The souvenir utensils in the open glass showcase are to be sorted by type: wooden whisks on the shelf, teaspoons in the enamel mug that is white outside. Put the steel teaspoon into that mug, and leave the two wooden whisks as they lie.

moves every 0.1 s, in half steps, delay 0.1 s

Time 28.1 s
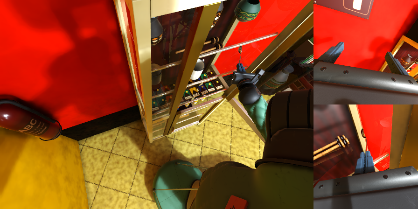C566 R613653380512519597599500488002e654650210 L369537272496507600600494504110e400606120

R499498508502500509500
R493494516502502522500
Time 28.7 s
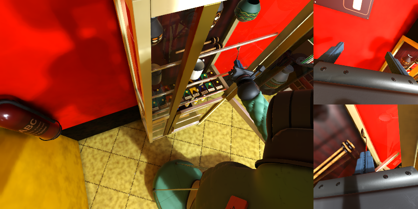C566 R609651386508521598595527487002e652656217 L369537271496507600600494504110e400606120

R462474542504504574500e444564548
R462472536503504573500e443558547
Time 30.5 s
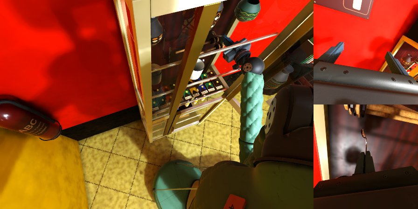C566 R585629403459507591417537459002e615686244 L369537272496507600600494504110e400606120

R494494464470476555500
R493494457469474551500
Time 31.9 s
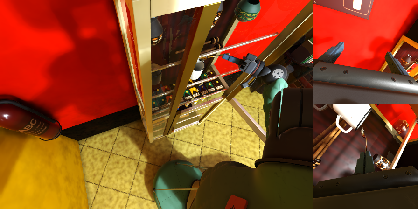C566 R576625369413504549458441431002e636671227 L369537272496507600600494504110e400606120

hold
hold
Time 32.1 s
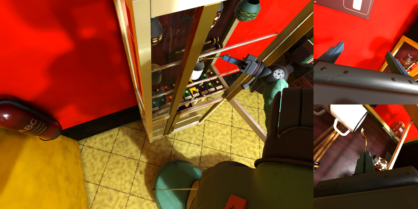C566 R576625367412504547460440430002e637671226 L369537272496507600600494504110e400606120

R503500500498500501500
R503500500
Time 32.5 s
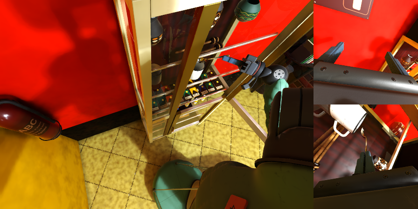C566 R576625367412504546461439431002e637670226 L369537272496507600600494504110e400606120

R503498500506498501500
R499496498512494498500
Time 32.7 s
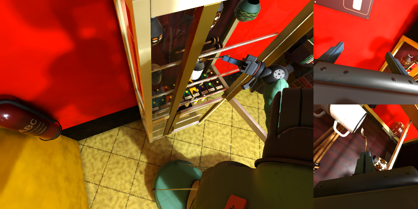C566 R576625367411504546461440430002e637670226 L369537272496507600600494504110e400606120

R495492497520490496500
R491492495528488493500
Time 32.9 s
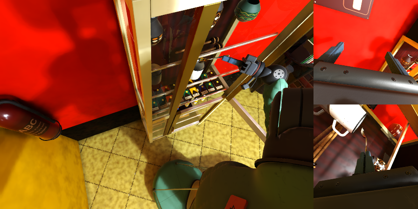C566 R575625366410502544462444426002e636671226 L369537271496507600600494504110e400606120

R491494495531486493500
R489494493532486492500
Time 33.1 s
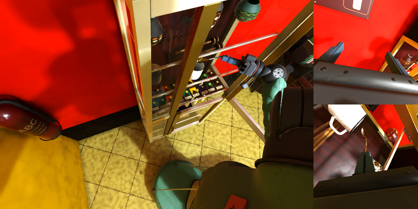C566 R574624365408500540464454419002e635673228 L369537272496507600600494504110e400606120

R489498493530486489500
R486500493530486486500
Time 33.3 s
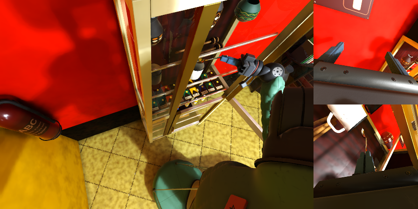C566 R572623365406499535468465412002e633674230 L369537272496507600600494504110e400606120

R486504496530488483500
R487510497529488482500
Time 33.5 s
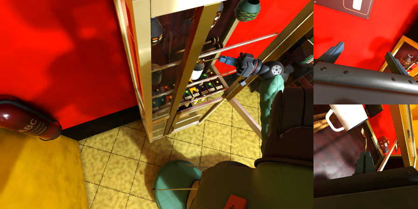C566 R570624364405501530470477407002e633675233 L369537272496507600600494504110e400606120

R486516499525490477500
R483520501520490474500
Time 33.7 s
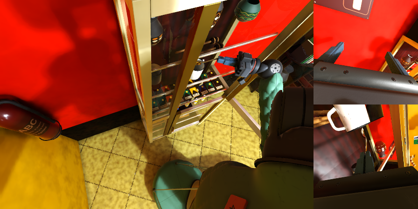C566 R569625364404505526473489404002e634676235 L369537272496507600600494504110e400606120

R481524502516492472500
R481526505513494469500
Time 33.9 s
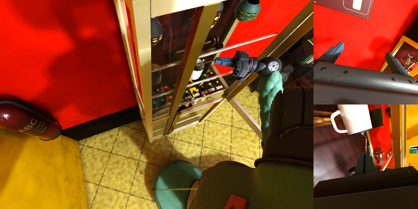C566 R566628364404513524476498403002e636675238 L369537272496507600600494504110e400606120

R482528507509496467500
R484528508505498468500
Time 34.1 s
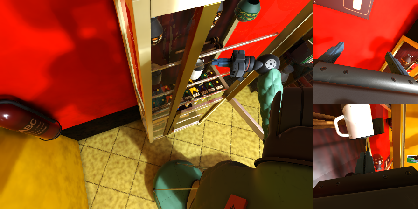C566 R564631364405523523478505403002e640673241 L369537272496507600600494504110e400606120

R486526509501500473500
R489520509501500479500
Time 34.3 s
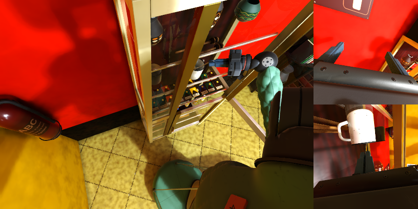C566 R562634365409533523479509403002e645671244 L369537272496507600600494504110e400606120

R494514505500500484500
R497508503
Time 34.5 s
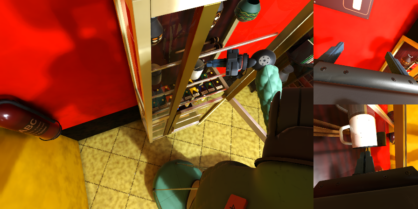C566 R561636366411539523480510403002e648670247 L369537272496507600600494504110e400606120

R500504500499500496500
R502500499499500498500
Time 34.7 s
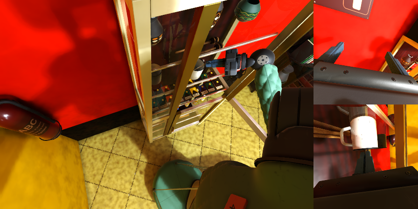C566 R560637366412542523480511403002e649669248 L369537272496507600600494504110e400606120

R503498500
hold
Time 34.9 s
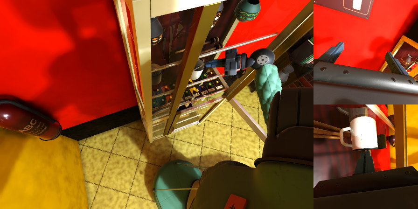C566 R560637366412542523480511403002e649669249 L369537272496507600600494504110e400606120

R503498500500500500540
R503498500500500500540
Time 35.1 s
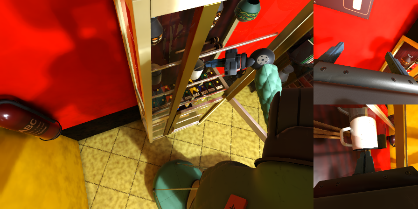C566 R560637366412543523480511403002e649669249 L369537272496507600600494504110e400606120

R504498499501500502540
R510498497501500502528
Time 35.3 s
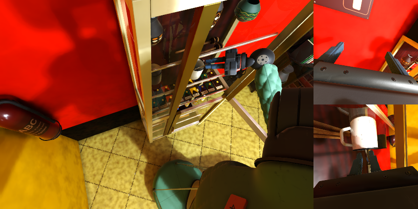C566 R560637366412543523480511403030e649669249 L369537272496507600600494504110e400606120

R518500493500502503509
R527512483499502508500e480506460
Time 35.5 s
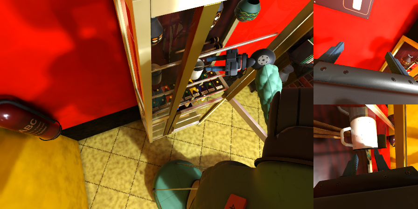C566 R561637366412542523480511403049e649669248 L369537272496507600600494504110e400606120

R534526472499500514507e466508433
R531536459498498517500
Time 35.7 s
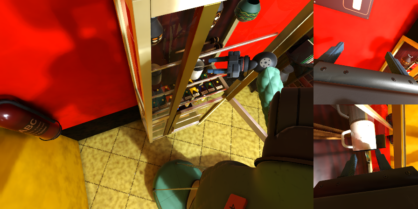C566 R564639364411539523479510403056e648669244 L369537272496507600600494504110e400606120

R525538448497494515508
R522534438495490509500
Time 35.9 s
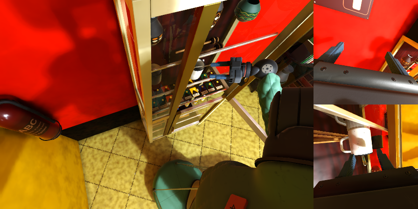C566 R567643359408533522479508402064e644669235 L369536272496507600600494504110e400606120

R521524434493488504513
R520516432490484500500
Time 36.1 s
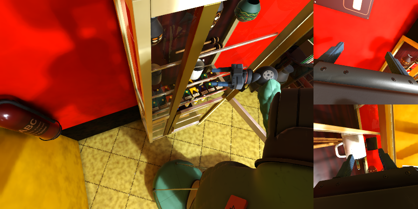C566 R569646352407531518483506402074e642668227 L369537271496507600600494504110e400606120

R518508431490482498516
R517500439493484495500
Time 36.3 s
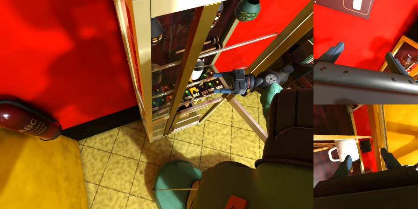C566 R571648345406532511489502401088e643664221 L369537271496507600600494504110e400606120

R513496450493488495517
R509496464495490497500
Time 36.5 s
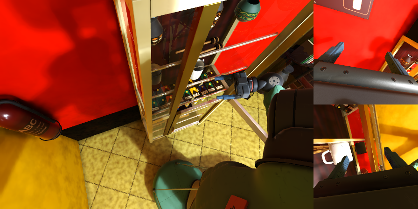C566 R572648338406534506494500400104e646660217 L369537272496507600600494504110e400606120

R506496479497492497500
hold
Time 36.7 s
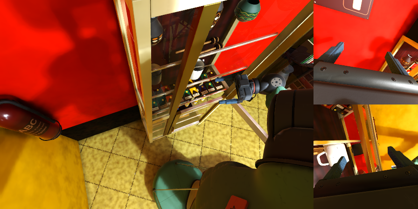C566 R573647335406535502497499400110e648658214 L369537271496507600600494504110e400606120

hold
R504500502
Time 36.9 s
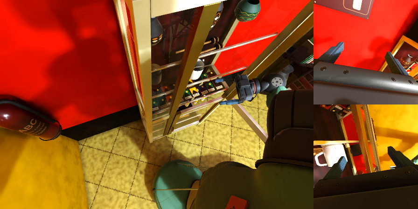C566 R573647334407536501498498400110e649657215 L369537272496507600600494504110e400606120

hold
hold
hold
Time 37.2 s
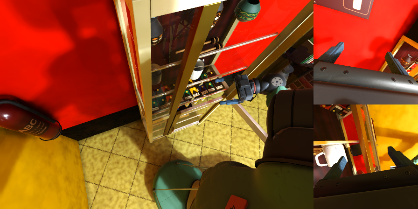C566 R573647334407536501498498400110e649657214 L369537272496507600600494504110e400606120

hold
hold
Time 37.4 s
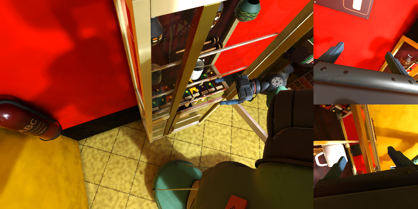C566 R573647334407536501498498400110e649657214 L369537271496507600600494504110e400606120

hold
hold
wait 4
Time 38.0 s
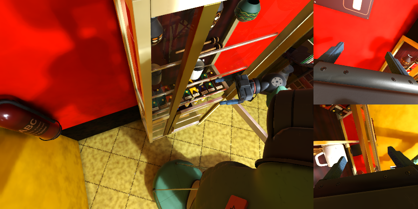C566 R573647334407536501498498400110e649657214 L369537272496507600600494504110e400606120

hold
hold
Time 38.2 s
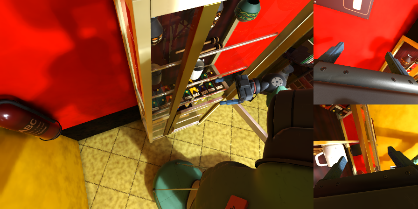C566 R573647334407536501498498400110e649657214 L369537272496507600600494504110e400606120

hold
hold
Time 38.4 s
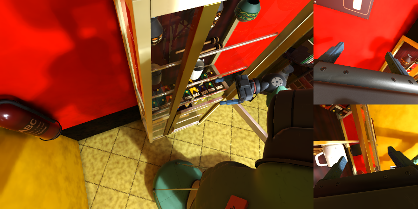C566 R573647334407536501498498400110e649657214 L369537272496507600600494504110e400606120

done
